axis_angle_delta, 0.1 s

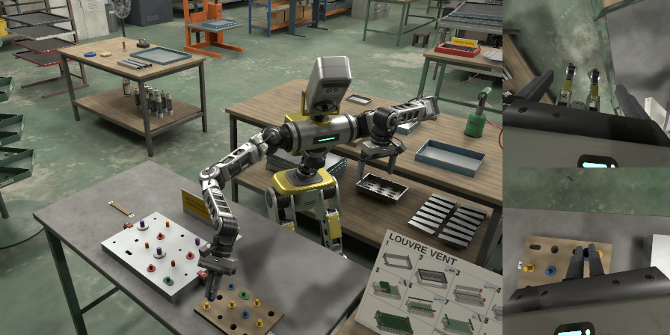R 535 -602 85, 43 -39 -82, -67 -75 0, 10. L 402 34 312, 0 0 -100, 0 -100 0, 110. Base. Camera 1430 -791 1051, -82 29 -50, 34 94 0

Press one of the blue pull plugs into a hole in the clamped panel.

right position: -4.5 -2.2 1.4; rotation: 0.24 0.08 -0.97 1.0; gripper: 0.0
left position: 0.0 0.0 0.0
base: 0.0 0.0 0.0
